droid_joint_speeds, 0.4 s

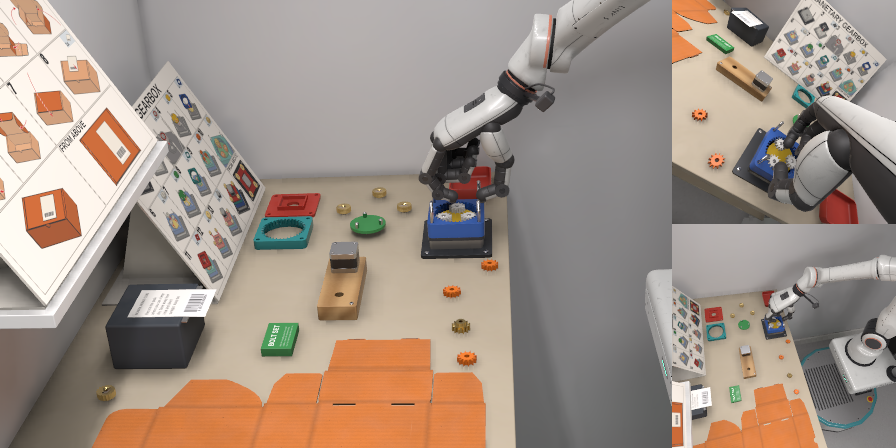R joints 46 -4 131 40 41 -94, 454 -236 874, 2 2 -100, 100 0 2, 13, tips 24 42 155, 25 92 157, 9 61 105, -14 57 94, -30 55 84. Torso joints 405. Base. Camera 423 1433 1677, 13 -89 -44, -99 -11 -9

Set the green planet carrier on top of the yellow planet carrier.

[0.00, -0.17, -0.15, -0.37, 0.26, 0.30, 0.90, 0.000, 0.000, 0.000, 0.000, 0.000, 0.000, 0.000, 0.000, 0.000, 0.000, 0.000, 0.000, 0.000, 0.000, 0.000, 0.000, 0.000, 0.000, 0.000]
